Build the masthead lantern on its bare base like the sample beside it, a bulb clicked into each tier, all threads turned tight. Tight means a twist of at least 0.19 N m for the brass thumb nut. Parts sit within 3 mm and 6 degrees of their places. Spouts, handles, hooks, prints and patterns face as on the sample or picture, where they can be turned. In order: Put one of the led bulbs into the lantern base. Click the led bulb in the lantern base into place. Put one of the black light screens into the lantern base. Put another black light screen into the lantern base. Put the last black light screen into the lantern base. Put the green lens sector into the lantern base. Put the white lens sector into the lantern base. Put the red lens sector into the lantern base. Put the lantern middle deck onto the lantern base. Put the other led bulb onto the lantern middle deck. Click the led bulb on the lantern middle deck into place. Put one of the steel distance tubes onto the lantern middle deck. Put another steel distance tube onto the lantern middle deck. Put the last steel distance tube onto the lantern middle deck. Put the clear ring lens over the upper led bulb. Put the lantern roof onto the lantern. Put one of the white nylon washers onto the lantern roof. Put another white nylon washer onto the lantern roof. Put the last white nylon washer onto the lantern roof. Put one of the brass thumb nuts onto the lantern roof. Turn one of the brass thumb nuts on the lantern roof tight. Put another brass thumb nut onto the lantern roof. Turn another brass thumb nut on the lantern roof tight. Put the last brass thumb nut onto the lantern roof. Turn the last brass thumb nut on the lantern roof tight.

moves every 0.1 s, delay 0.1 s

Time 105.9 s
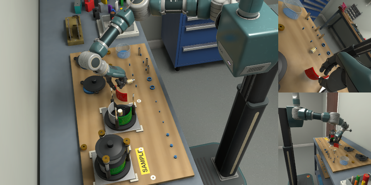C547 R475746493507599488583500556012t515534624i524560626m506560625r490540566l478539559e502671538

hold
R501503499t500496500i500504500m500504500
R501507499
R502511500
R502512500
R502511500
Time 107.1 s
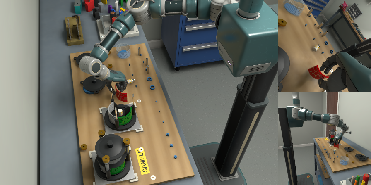C547 R475753493507599488583500556019t515530624i524564626m506564625r490540566l478539559e502675536

Rt500504500
Rt500504500i499494500m500495500
Rt500504500i499494500m500495500
Rt500504500i500494500m500495500
Rt500504500i500494499m500495500
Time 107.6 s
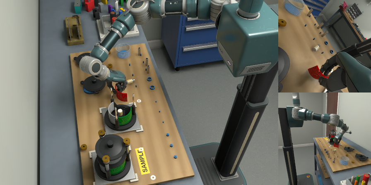C547 R475753493507599488583500556005t515535624i524555626m506557625r490540566l478539559e502675536

Rt499500500m500495500
Rt500504499m500498499
Rt501511496i498495498m500497497r500501498l501501498
Rt502519493i498493497m500495496r500500497
Rm499493496l501501497
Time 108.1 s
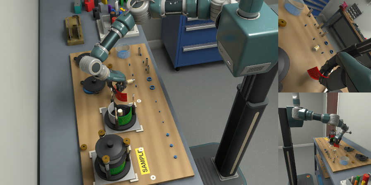C547 R475753493507599488583500556001t515537624i524552626m506554625r490540565l479539558e502675536

Ri498491497r500500497
R501492499r500500497l500500498e498494498
R501482499r500500497l500500498
R502468499500501500500r500500497l500500498
R502457499500502500500
